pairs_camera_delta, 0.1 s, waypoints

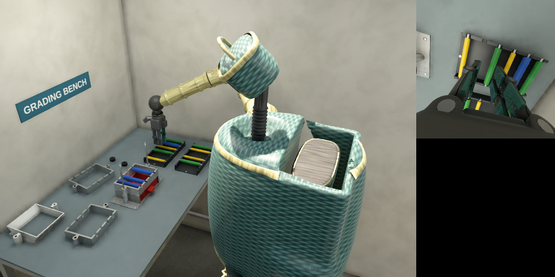R -277 9 1945, 0 87 49, 38 -46 80, 31. Base. Camera 1084, -1 -87 -50

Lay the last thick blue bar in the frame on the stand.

position x=+44 y=-10 z=+98 rotation rx=+0.6 ry=+0.4 rz=-0.4 | base forward=+0 left=+0 turn_left=+0.0
